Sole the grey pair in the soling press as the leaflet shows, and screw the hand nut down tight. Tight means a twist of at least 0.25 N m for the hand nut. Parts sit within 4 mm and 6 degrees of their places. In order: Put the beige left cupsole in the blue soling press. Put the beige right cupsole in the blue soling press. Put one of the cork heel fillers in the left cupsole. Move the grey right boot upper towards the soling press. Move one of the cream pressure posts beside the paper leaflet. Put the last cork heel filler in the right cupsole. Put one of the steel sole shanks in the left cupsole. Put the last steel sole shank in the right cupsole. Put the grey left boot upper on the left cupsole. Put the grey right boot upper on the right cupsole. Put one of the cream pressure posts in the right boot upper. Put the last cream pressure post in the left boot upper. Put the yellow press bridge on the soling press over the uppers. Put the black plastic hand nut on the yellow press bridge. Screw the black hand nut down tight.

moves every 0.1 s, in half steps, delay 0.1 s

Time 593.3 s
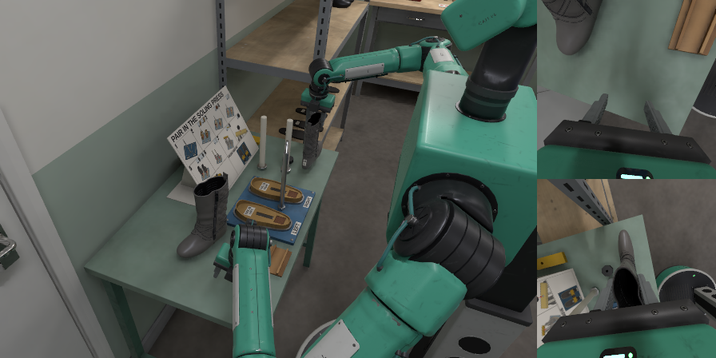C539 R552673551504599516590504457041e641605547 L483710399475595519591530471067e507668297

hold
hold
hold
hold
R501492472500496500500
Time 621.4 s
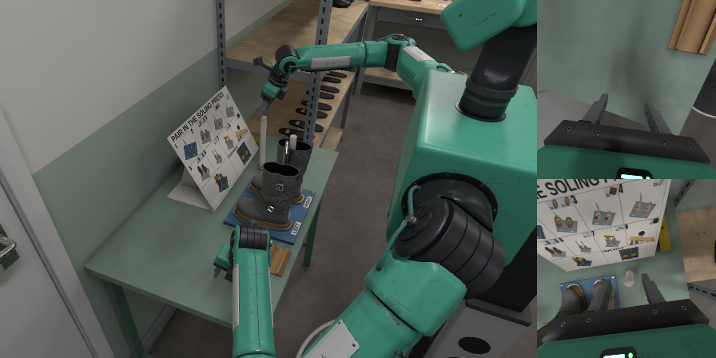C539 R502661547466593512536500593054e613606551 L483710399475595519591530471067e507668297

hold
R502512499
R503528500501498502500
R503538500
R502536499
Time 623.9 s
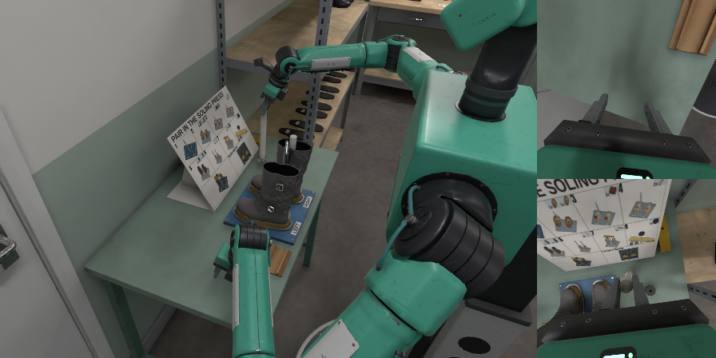C539 R502662548466593512535500594021e614607551 L483710399475595519591530471067e507668297

R503452475
R502430456
R504418442e483478500
R504412432
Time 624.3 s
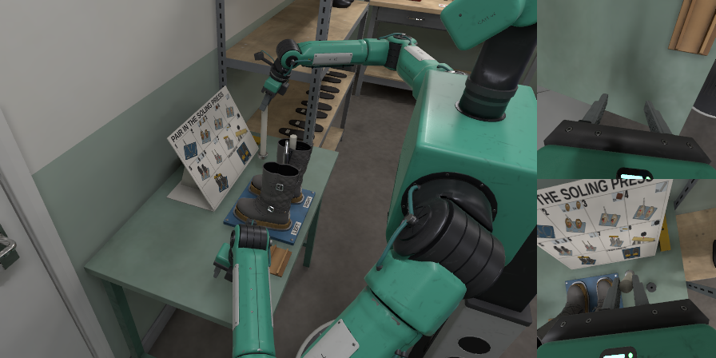C539 R503654543466593512535500594021e613605551 L483710399475595519591530471067e507668297

R501412429501502502500
R497416427
R492416426
R488418424
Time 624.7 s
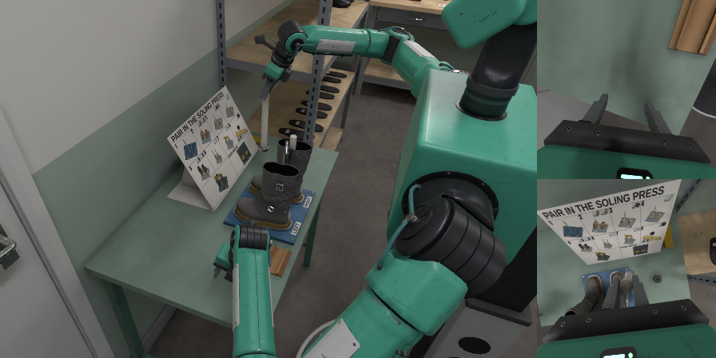C539 R503635528466593513536500593021e608600551 L483710399475595519591530471067e508667297

R485422421e434470492 Le498502501
R486428415e429464486
R491434412
R504444406
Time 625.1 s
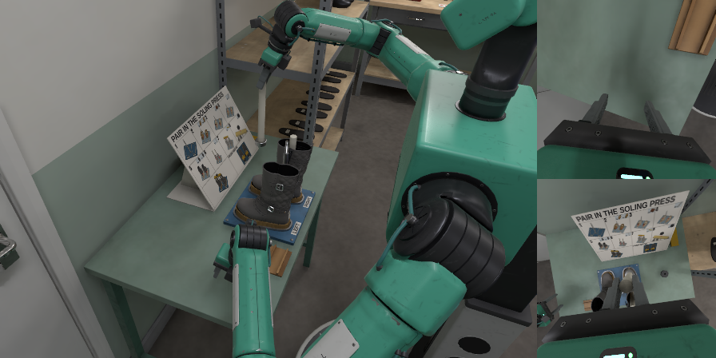C539 R500619511466593513536500593021e595594549 L483710399475595519591530471067e507668297

R521452401
R536462402
R543472405502500499500
R548478408e460468483
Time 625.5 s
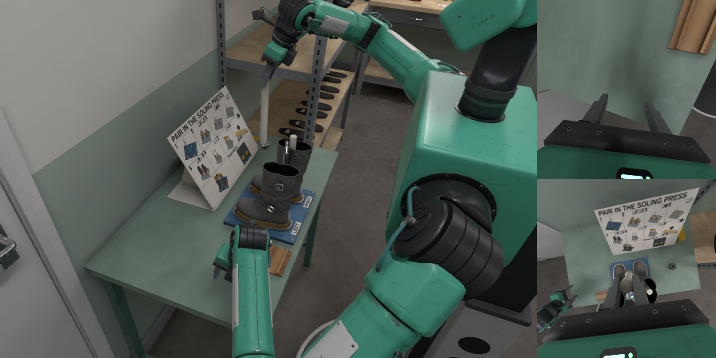C539 R503609491466593513535500594021e583589546 L483710399475595519591530471067e507668297

R548486414e471450482
R539500435e480466487
R527512459e486486491
R514512482e492500496
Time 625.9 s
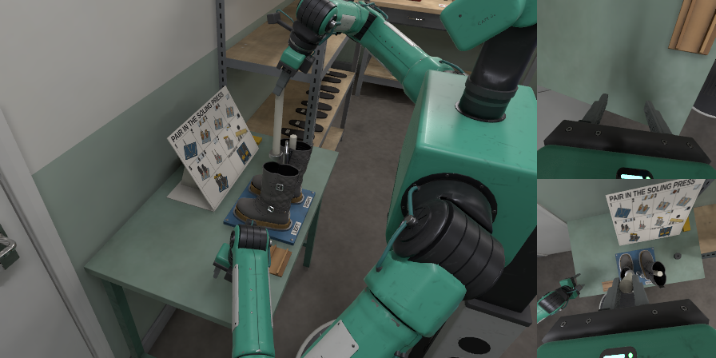C539 R512607473466593514536499593021e576580542 L483710399475595519591530471067e507668297

hold
hold
hold
hold
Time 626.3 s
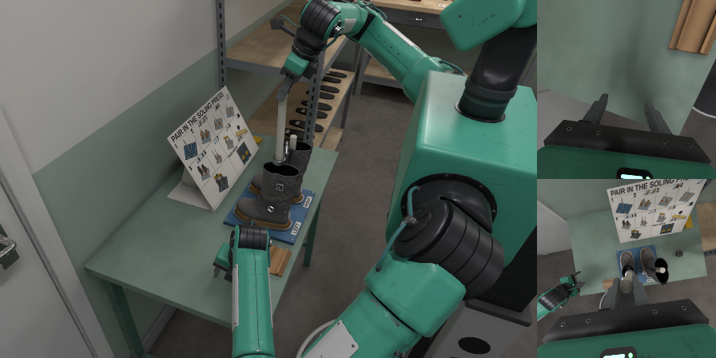C539 R514609471467593513535499594021e575580542 L483710399475595519591530471067e507668297

hold
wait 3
R508510497498500501500
R509522496
R506536495498500501500
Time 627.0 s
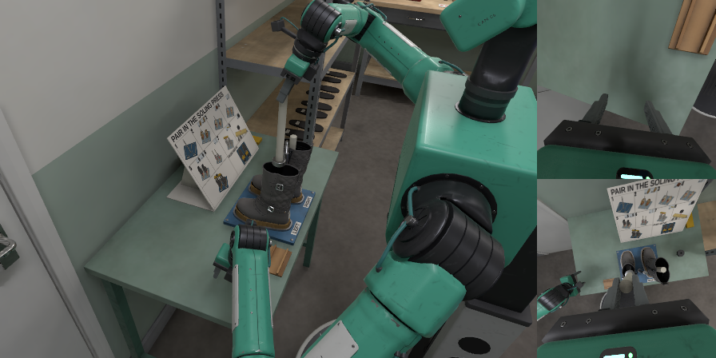C539 R514611471466593512535500594021e576581542 L483710399475595519591530471067e507668297

R502548496
R502562496
R503570498
R504578495
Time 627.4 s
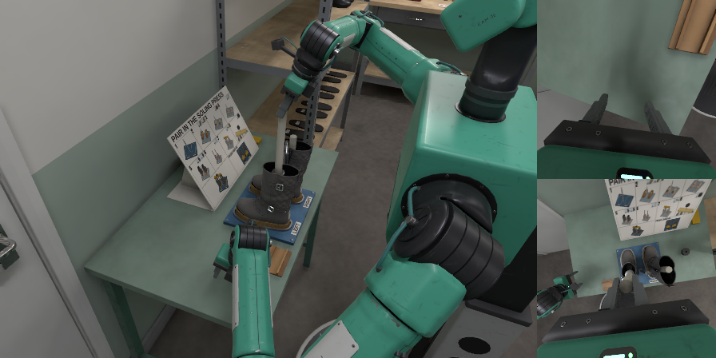C539 R514623470466593512536501593021e576587543 L483710399475595519591530471067e507668297

R504584495e500540503
R504584495e501540502 Le500500503
R502582496e501544502 Le500500503
R502578496e501546502
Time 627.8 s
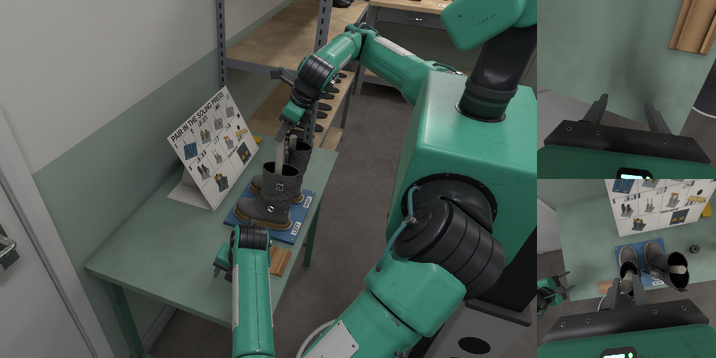C539 R514642470466593512536501593021e577596544 L483710399475595519591530471067e507668297

R504572495e501538502
R505558496e502532499
R503546498e500524500
R502534496
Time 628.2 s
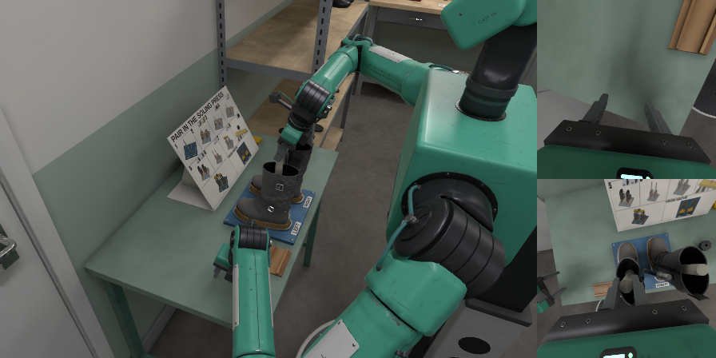C539 R514657469466593512536501593021e577605544 L483709399475595519591530471067e508668297

R502524496
R502508499
hold
hold
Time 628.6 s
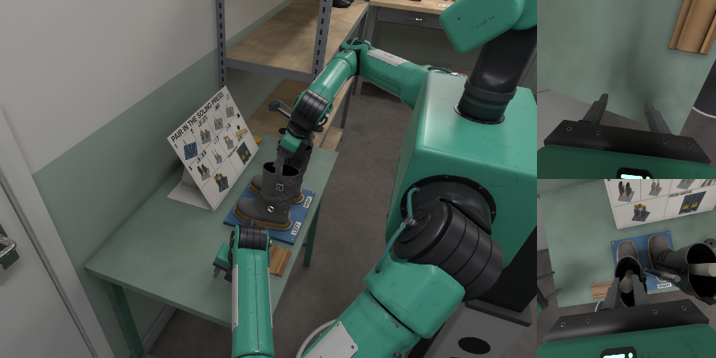C539 R514662469466593512536501593021e577608543 L483710399475595519591530471067e507669297

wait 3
R500502500
R498508501501500502500
R500510500
R500506497
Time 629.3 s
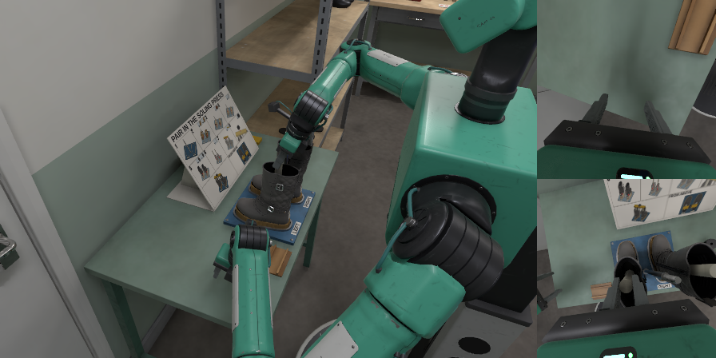C539 R514663470466593513536500593021e577608543 L483710399475595519591530471067e507669297

R500502497
hold
hold
R502502499500500500513
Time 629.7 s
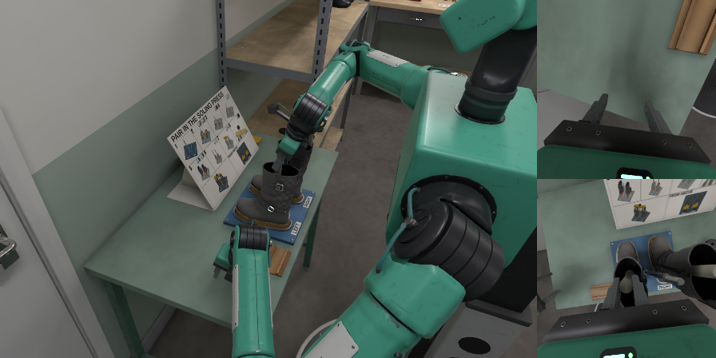C539 R513664469466593513536500593021e576609543 L483710399475595519591530471067e507669297

hold
hold
hold
R504490499
R504478499
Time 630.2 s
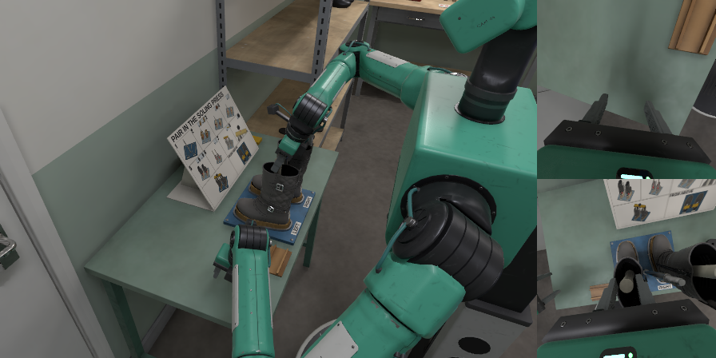C539 R513664469466593513536500593034e576609543 L483710399475595519591530471067e507669297

R502458499
R500438500
R496434515
R488442544500500503500e539466515
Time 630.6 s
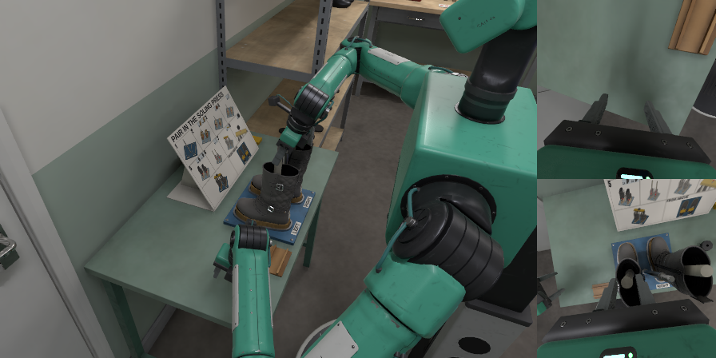C539 R513656469466593513536500593034e576605544 L483710399475595519591530471067e507669297

R480464573501500504526e563476523
R476488594502500506500e575492523
R475506602502500506500
R474514605504500505500
